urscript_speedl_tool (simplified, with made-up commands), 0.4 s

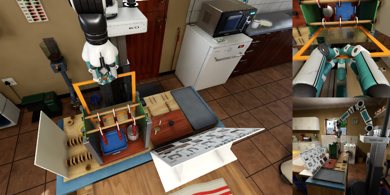R -132 348 382, -3 100 5, -81 -5 59, 1, tips 0 -13 145, 11 -6 145, 7 8 148, -1 3 147, -9 -3 147. Base. Camera 757, 3 76 65, 100 -4 0

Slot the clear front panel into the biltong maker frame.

speedl(in_tool([0.003, -0.010, 0.212, 0.00, 0.00, 0.00]), a=5)
rq_move(213)
set_thumb([0.000, 0.000, 0.000])
set_index([0.000, 0.000, 0.000])
set_middle([0.000, 0.000, 0.000])
set_ring([0.000, 0.000, 0.000])
set_little([0.000, 0.000, 0.000])
set_base([0.000, 0.000, 0.000])
